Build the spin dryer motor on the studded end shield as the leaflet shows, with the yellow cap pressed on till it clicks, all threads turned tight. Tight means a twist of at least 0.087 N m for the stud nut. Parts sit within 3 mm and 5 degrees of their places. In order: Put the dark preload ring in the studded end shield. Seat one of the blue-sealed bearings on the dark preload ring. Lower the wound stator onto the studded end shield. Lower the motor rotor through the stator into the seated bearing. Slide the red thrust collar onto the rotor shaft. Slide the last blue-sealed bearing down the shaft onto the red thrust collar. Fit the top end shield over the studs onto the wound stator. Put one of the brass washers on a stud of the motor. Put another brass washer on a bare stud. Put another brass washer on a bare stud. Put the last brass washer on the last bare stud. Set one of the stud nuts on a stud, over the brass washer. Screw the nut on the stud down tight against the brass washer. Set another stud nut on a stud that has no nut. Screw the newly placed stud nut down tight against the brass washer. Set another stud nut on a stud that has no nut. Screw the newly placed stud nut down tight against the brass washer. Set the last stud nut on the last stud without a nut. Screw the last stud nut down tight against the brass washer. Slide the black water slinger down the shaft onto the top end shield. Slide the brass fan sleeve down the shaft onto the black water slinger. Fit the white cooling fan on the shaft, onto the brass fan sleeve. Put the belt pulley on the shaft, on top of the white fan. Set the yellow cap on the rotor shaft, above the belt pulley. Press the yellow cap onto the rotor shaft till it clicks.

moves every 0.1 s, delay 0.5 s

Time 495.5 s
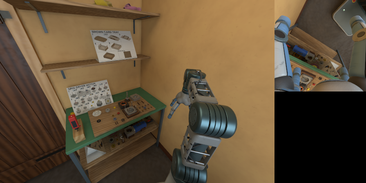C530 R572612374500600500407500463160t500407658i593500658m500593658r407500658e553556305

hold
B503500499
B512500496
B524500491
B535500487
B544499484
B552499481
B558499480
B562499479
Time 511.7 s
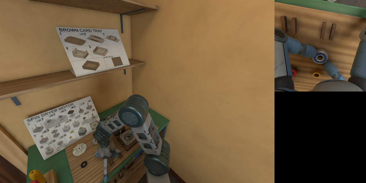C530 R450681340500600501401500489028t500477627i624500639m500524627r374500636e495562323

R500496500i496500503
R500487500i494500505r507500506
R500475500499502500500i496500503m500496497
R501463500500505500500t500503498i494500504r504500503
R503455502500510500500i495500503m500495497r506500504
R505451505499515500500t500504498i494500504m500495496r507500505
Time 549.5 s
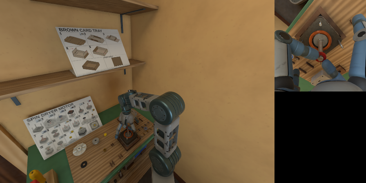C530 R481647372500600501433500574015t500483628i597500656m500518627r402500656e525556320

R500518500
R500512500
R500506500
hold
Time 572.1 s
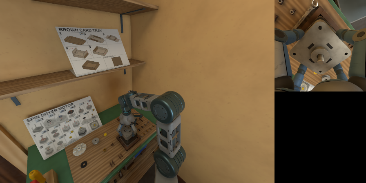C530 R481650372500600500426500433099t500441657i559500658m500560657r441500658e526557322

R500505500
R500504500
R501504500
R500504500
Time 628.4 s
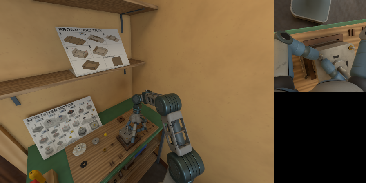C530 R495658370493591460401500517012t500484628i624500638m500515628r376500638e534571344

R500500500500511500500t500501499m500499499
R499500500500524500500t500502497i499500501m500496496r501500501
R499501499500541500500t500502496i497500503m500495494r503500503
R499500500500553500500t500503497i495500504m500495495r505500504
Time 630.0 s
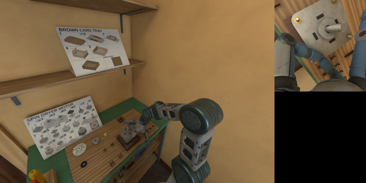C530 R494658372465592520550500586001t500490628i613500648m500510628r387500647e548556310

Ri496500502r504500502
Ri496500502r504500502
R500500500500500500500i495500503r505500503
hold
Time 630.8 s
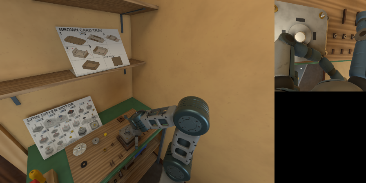C530 R496658373497591541600500507001t500490628i604500653m500510628r396500653e542556310

R500500501499498499500t500499500m500501500
R500500501499489499500t500497500m500503500
R499500501499478500500t500495500m500505500
R499500501499463500500m500505500
R499499501500449500500i509500494r491500494
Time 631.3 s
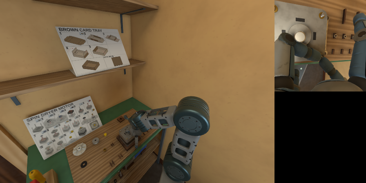C530 R496658373497591542600500506001t500489628i599500655m500510628r401500655e542556310

R498499500500442501500i511500493r485500490
R497498500500441501500i517500488
R498499500499440501500i513500490r487500490e502508529
R499500499499440501500i512500490r489500491
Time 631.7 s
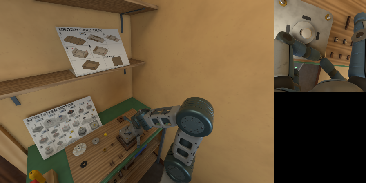C530 R495658373488592538595500530008t500486628i601500655m500513628r399500655e544556309

R501500498499440501500i508500494
R500500498499440500500
R501502499499440500500i503500498
R502502499499441500500r499500499
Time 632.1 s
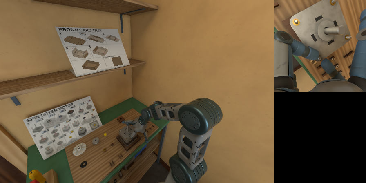C530 R493657372464592517541499591012t500484628i613500647m500516628r386500647e548556310

R502502500499441500500r499500499e477522539
R501502500499442499500
R501502500499460499500
R500501500500483499500
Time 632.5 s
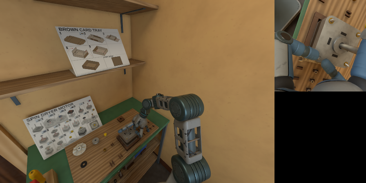C530 R494657370464592482454499589012t500484628i623500639m500516628r377500639e546561327

hold
hold
Rt500504499m500496499
R499500500499501500500t500506499m500495499
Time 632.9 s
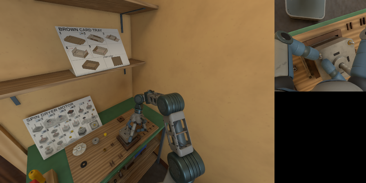C530 R495657370487591462405499532012t500484628i624500638m500516628r376500638e537570343

Rm500495500
R500500500500502500500t500505500m500495500
R500500500500512500500t500499500m500495500
R499500499500525500500t500501499m500498499
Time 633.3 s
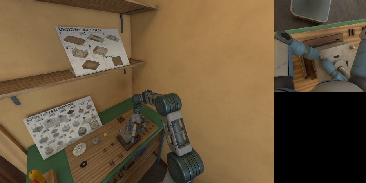C530 R496658370493592460401500517012t500484628i624500638m500516628r376500638e535571344

R499501499500540500500t500503496i498500502m500495494r504500503
R500500499500552500500t500506494i494500505m500493492r506500505
R500500500500558500500t500507494i493500506m500492492r507500506e525483463
R500500500500559500500i493500506r507500505
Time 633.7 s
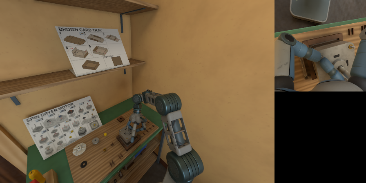C530 R495657370491591460402500521002t500489628i624500638m500511628r376500638e535571345

R500499500500559500500i493500505r507500505
R500499500500559500500i493500505r507500505
R500500500501559500500i493500505r507500505
R500500500501559500500i493500505r507500504
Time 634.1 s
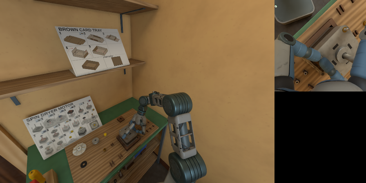C530 R494658370469591473435500576003t500489627i621500641m500510627r380500641e541566337

R500500500500559500500i493500505r507500504
R500500500500559500500i494500504r507500504
R500500500500558499500
R500500501500555499500i499500500r504500503
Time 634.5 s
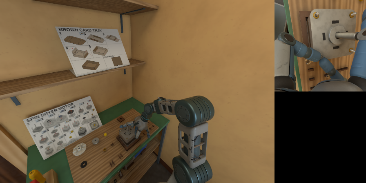C530 R494658372460591507519500598002t500489628i613500647m500511627r388500647e548559318

R500499501501535500500r504500503
Rr505500503
Ri497500502
R500500500500500499500i495500503
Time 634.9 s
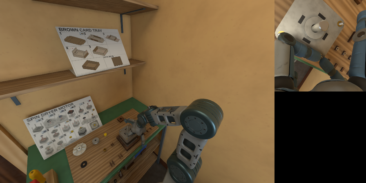C530 R495658373481592535588500547002t500489628i605500652m500511627r396500652e548556307

hold
Ri499500500
Rt500505496m500494495
Rt500502498i501500499m500498498
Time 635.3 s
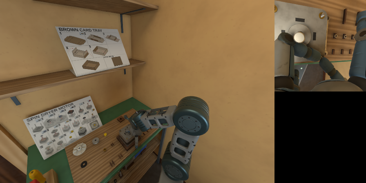C530 R496658373497591541600501507002t500489628i605500652m500510627r401500655e541556310

R500500500499497500500t500499500i501500500m500501500
R500500500499487500500t500496500m500504500
R499499501500475500500t500495500m500505500
R499499501500460500500m500504500
R498499501500448500500i510500493r487500493
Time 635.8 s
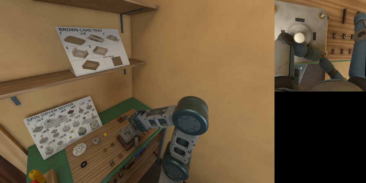C530 R496658373498591541600500506002t500489628i601500654m500511627r402500656e541556310

R498499500499442501500i511500493r483500490e512503506
R498498500499440501500i517500488r483500490
R499499499499440501500i513500490r487500491
R499499499499440501500i510500492r490500492
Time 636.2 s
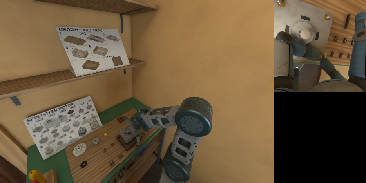C530 R495658373490591539597499526008t500486628i602500654m500513627r402500656e544556308

R500501499499441501500i506500494r493500494
R502501498499441501500r494500495
R501502499499440500500i502500498
R501502500499440500500
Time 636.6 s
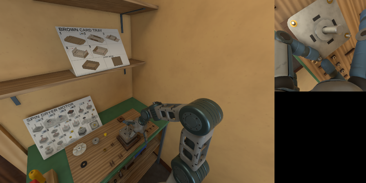C530 R493657372465592519546499589012t500484628i613500648m500515627r388500648e548557311

R502502500499441499500
R502502500499445499500
R500501500499465499500
hold
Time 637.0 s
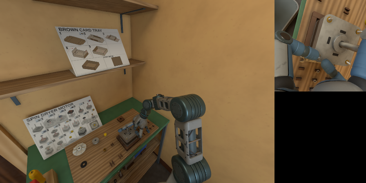C530 R494657371463592484460499592012t500484628i622500639m500515627r378500640e545562328

R501500500500498499500
R500500500
hold
hold
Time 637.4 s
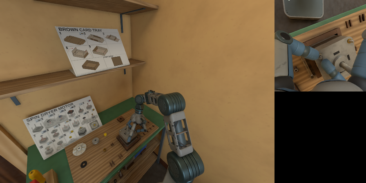C530 R495658370484591463407499537012t500484628i624500638m500515627r376500639e536569343

hold
R500500500500501500500t500505500m500495500
hold
Rt500505500m500495500
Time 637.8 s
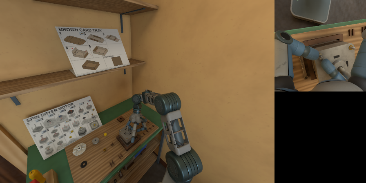C530 R495658370493591460401500517012t500484628i624500638m500515627r376500638e534570344

R500500500500502500500t500505500m500495500
R500500500500511500500t500503500m500495500e508500497
R500500500500524500500t500502498i499500501m500497497
R500501500500541500500t500504494i494500505m500494492r504500503
